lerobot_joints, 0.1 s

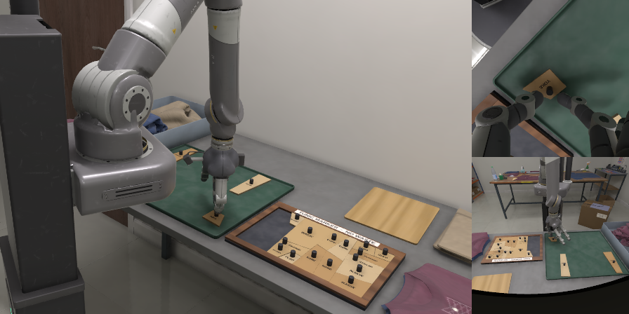R joints -24 40 2 132 -4 9 -43, 401 166 55, 1 2 -100, 39 92 2, 21, tips 0 -23 175, 30 125 157, 0 21 178, -30 122 159. Torso joints 857. Base. Camera -195 -849 713, 49 77 -40, 86 -51 8
{"j1.pos": -23.7, "j2.pos": 39.9, "j3.pos": 1.7, "j4.pos": 131.8, "j5.pos": -3.6, "j6.pos": 8.5, "j7.pos": -42.9, "grip.pos": 14, "thumb_x.pos": 0.0, "thumb_y.pos": -23.3, "thumb_z.pos": 175.3, "index_x.pos": 30.3, "index_y.pos": 124.9, "index_z.pos": 156.8, "middle_x.pos": 0.0, "middle_y.pos": 21.4, "middle_z.pos": 177.9, "ring_x.pos": -30.3, "ring_y.pos": 122.1, "ring_z.pos": 159.4, "t1.pos": 857.3, "forward.pos": 0.0, "left.pos": 0.0, "turn_left.pos": 0.0}

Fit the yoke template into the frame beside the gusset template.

{"j1.pos": -23.5, "j2.pos": 40.2, "j3.pos": 1.8, "j4.pos": 131.6, "j5.pos": -3.6, "j6.pos": 8.4, "j7.pos": -42.9, "grip.pos": 14, "thumb_x.pos": 0.0, "thumb_y.pos": -23.5, "thumb_z.pos": 175.2, "index_x.pos": 30.3, "index_y.pos": 124.5, "index_z.pos": 157.2, "middle_x.pos": 0.0, "middle_y.pos": 20.9, "middle_z.pos": 177.8, "ring_x.pos": -30.3, "ring_y.pos": 125.2, "ring_z.pos": 156.4, "t1.pos": 857.2, "forward.pos": 0.0, "left.pos": 0.0, "turn_left.pos": 0.0}
